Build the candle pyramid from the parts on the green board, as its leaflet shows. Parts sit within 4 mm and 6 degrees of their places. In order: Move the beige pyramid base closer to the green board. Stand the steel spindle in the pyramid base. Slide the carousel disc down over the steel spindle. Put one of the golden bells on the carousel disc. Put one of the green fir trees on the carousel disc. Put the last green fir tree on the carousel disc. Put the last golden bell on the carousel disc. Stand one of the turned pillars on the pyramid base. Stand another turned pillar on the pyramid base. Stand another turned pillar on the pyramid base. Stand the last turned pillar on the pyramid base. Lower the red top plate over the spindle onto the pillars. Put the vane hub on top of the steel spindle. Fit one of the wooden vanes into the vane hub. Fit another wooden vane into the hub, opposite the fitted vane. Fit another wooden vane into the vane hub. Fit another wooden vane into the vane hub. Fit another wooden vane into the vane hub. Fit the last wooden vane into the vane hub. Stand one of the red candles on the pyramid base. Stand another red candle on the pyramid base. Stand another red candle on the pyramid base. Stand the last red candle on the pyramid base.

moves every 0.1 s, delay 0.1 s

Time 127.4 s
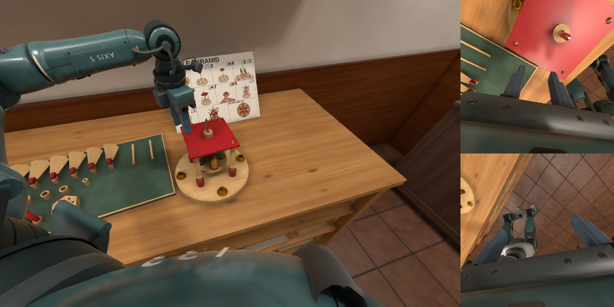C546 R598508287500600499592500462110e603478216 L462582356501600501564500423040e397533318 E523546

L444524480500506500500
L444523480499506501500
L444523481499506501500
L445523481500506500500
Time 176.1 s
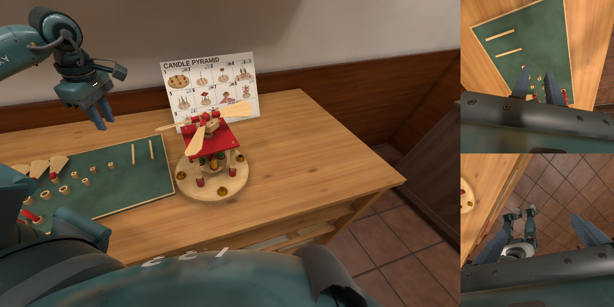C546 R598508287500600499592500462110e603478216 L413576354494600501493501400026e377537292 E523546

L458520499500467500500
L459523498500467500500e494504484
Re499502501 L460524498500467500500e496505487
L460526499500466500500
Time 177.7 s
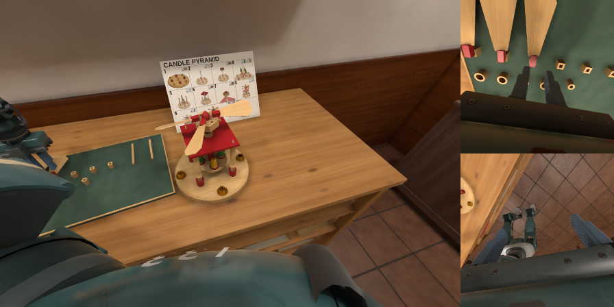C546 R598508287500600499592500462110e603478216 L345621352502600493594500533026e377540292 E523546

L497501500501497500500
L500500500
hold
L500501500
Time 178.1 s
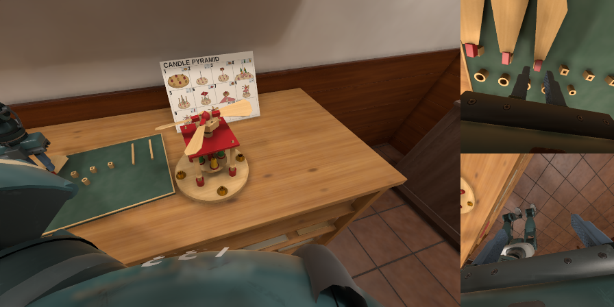C546 R598508287500600499592500462110e603478217 L344622352503600494592500538026e378541294 E523546

L500507501500501500500
L500515501
L500518500500501500500
L500516499
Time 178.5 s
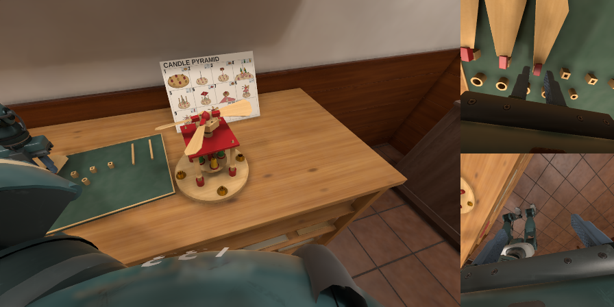C546 R598508287500600499592500462110e603478217 L344626352503600494593500537026e379542296 E523546

L500509500
L500503500
hold
hold
L500500500500500500482
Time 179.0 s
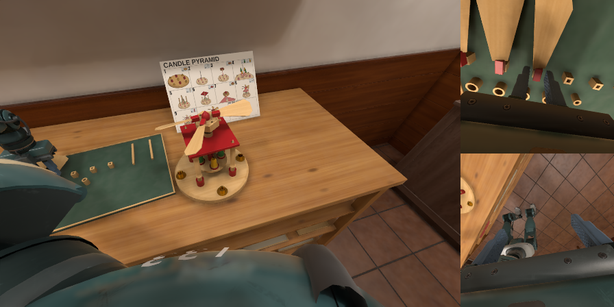C546 R598508287500600499592500462110e603478217 L344630352503600494593500537026e380544298 E523546

hold
hold
hold
hold
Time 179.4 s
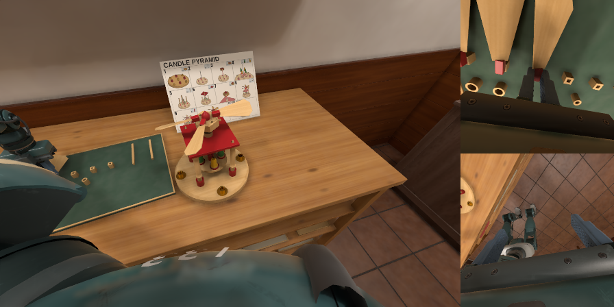C546 R598508287500600499592500462110e603478217 L344630352503600494593500537011e380544298 E523546

hold
L500489501500500500495
L502479502
L514475503500502500500
L528475504500503500500
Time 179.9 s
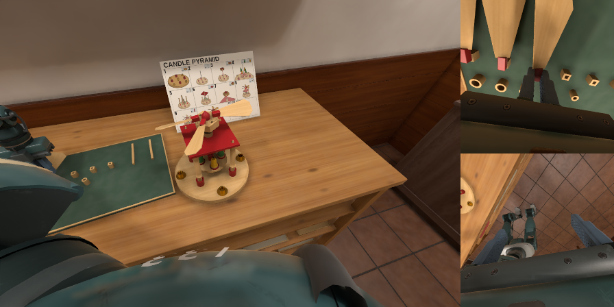C546 R598508287500600499592500462110e603478217 L344625352503600494593500537011e379542295 E523546

L543475506501505500500
L553476506502506500500
L558475507501506500500
L559475507501506500500
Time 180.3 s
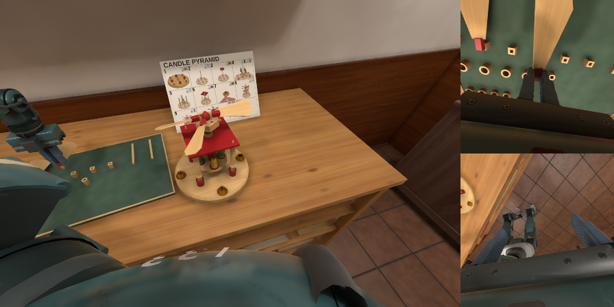C546 R598508287500600499592500462110e603478217 L361614355501600496595500530011e375538285 E523546

L560476507501507500500
L559476507501507500500
L558476507501506499500
L558476507501506499500
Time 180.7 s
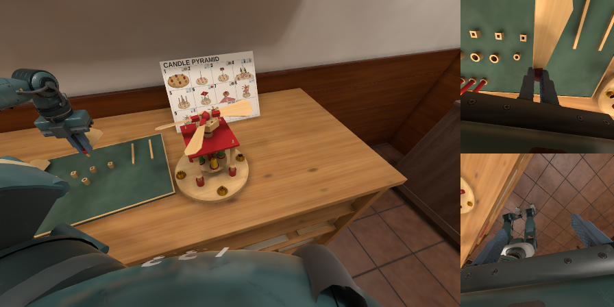C546 R598508287500600499592500462110e603478217 L387603358500600498598500521011e374537285 E523546

L559475507501506500500
L559475507501507500500
L558476508501507499500
Re500500500 L558476508501506499500e518498531
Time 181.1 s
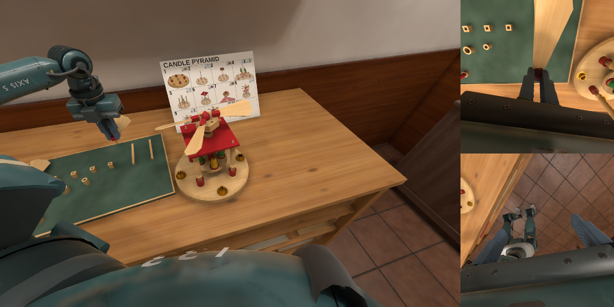C546 R598508287500600499592500462110e603478217 L413592361500600500599500511011e378538294 E523546

L558475507502506500500
L557475507502506500500
L559476507501507500500
L559476508501506500500
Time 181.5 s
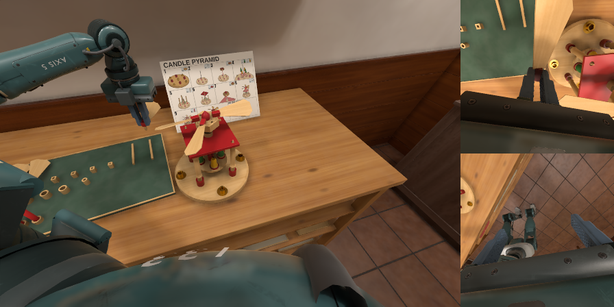C546 R598508287500600499592500462110e603478217 L439580364500600503600500502011e387537308 E523546

L559476508502506499500
L558476508502506499500
L556481507502506500500e542487527
L551487506502506500500e539487521
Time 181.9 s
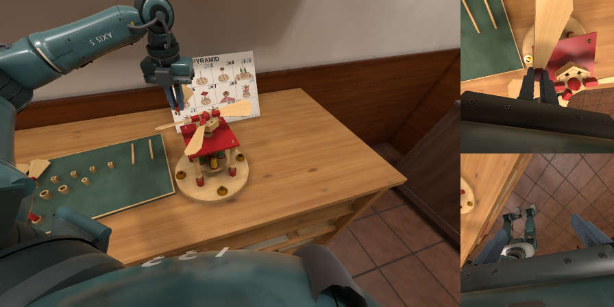C546 R598508287500600499592500462110e603478217 L465570367501600505600499492011e404533324 E523546

L537497505501505499500
L522505503501503499500
L509506502
L502503500
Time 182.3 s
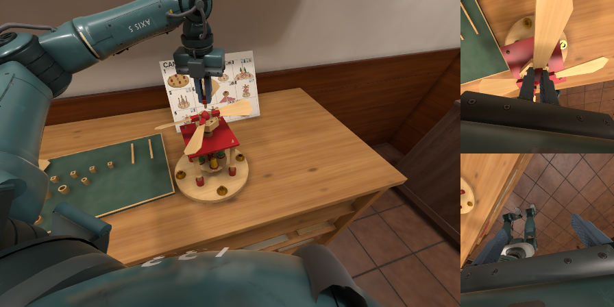C546 R598507287500600499592500462110e602478217 L482567369501600506599499485011e417530330 E523546

hold
hold
L499500500499501500500
L499502500495501501500
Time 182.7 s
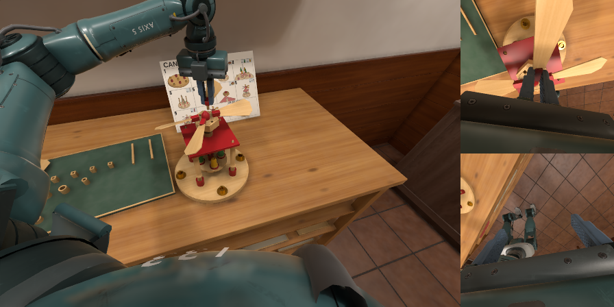C546 R598507287500600499593500462110e602478217 L483568369502600507599499485011e417530330 E523546

L500504500491502502500
L500505501491502502500
L500505500495501501500
L500505499498500500500
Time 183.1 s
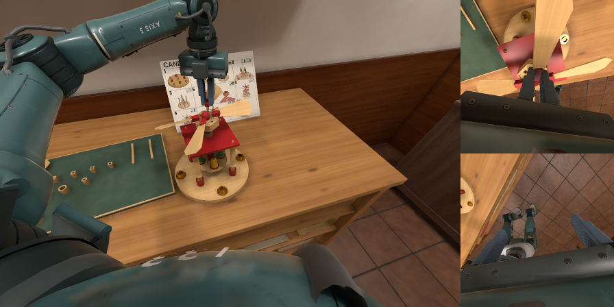C546 R598507287500600499592500462110e602478217 L483569369500600496598500482011e421531332 E523546

L500505500498500500500
L500506501
L500506501
L499506501501499500500
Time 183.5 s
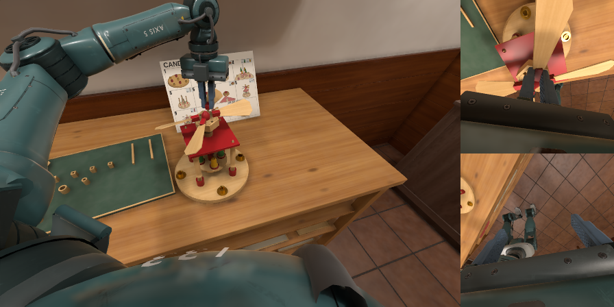C546 R598507287500600499592500462110e602478217 L483572369499600493598499482011e422532332 E523546

L500505501500498500500
L500505501500498500500
L500506501
L500506500
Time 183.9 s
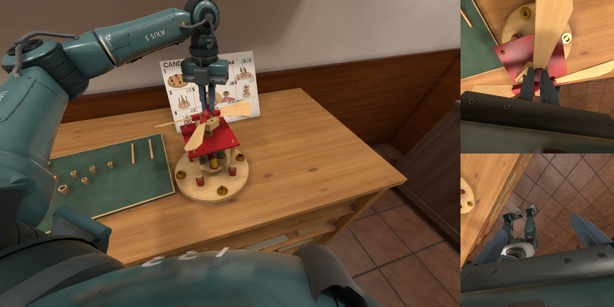C546 R598507287500600499592500462110e602478217 L483574370500600493599499484011e421533332 E523546

hold
L500500500
hold
hold
hold
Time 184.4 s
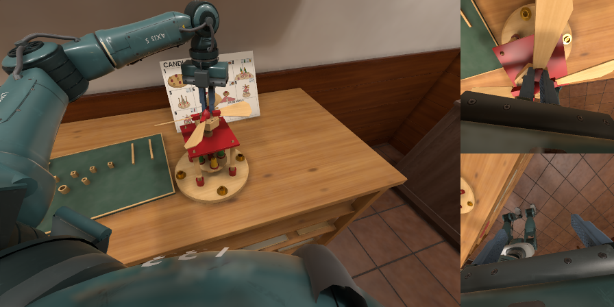C546 R598507287500600499592500462110e602478217 L483575370500600493599499484011e421533332 E523546

hold
hold
L500500500500500500510
L500500500500500500505
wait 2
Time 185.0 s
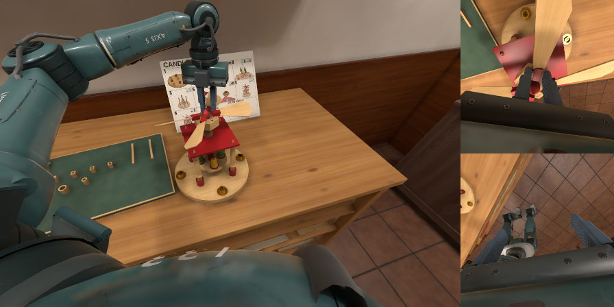C546 R598507287500600499592500462110e602478217 L483575370499600493599499484016e421533332 E523546

L500499500
L500492501
L498483501
L484484502501498500500
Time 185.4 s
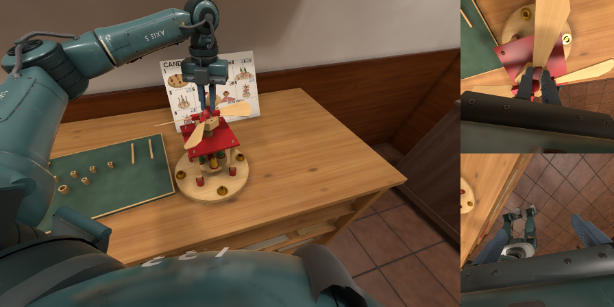C546 R598507287500600499592500462110e602478217 L483573370500600493599499484016e421533332 E523546

L466491503501496500500
L449500503502495500500
L441507502502495500510
L438511502502495500500
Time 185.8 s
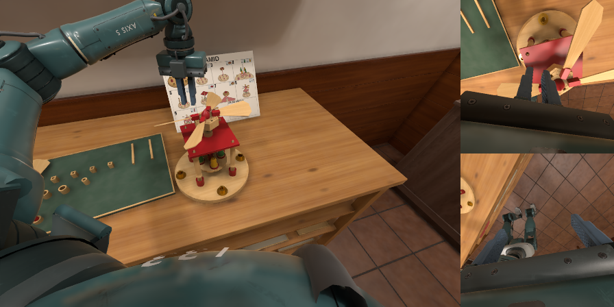C546 R598507287500600499592500462110e602478217 L466570371500600496600500490016e412532328 E523546

L438511503503494500500
L438511503503494500500
L437511502503494501500
L438511501502494501500
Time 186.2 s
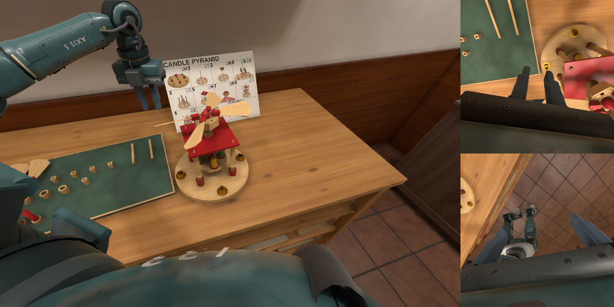C546 R598507287500600499592500462110e603478217 L438575372500600500600500499026e394535315 E523546

L438512501502494500500
L439514499503495500500
L440516497503494501500
L441518493503494501500
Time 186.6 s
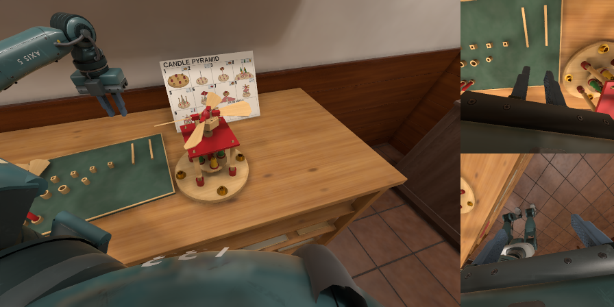C546 R598507287500600499592500462110e603478217 L411581372500600504600500508026e383537302 E523546

L441521489503494500500
L443524486503494500500
L446526483503494501500
Re500500500 L447527480503494501500e490502472
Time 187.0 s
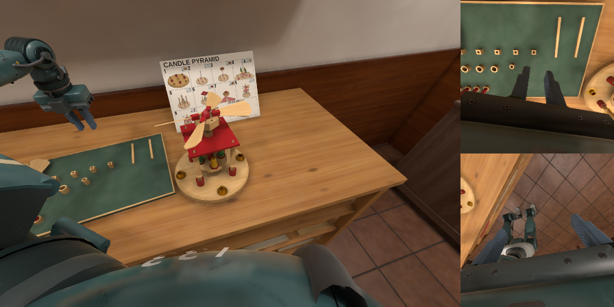C546 R598507287500600499592500462110e603478217 L385591367499600508598500517026e376538289 E523546

L448528479502494501500
L448529479502494501500
L448529479503494501500
L449528479503494501500
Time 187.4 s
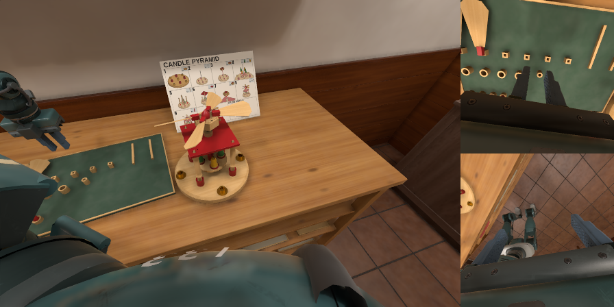C546 R598507287500600499592500462110e603478217 L361604358497599512596500526026e372538278 E523546

L450528478503494501500
L451527479503495501500
L454526481502495501500
Re500500500 L465519486502496501500e501507505
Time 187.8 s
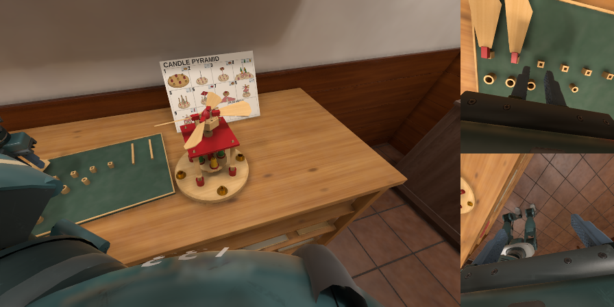C546 R598507287500600499592500462110e602478217 L339616348495599515594500534026e371538274 E523546

L478512492501498501500
L489506495
L497501498500499500500
hold
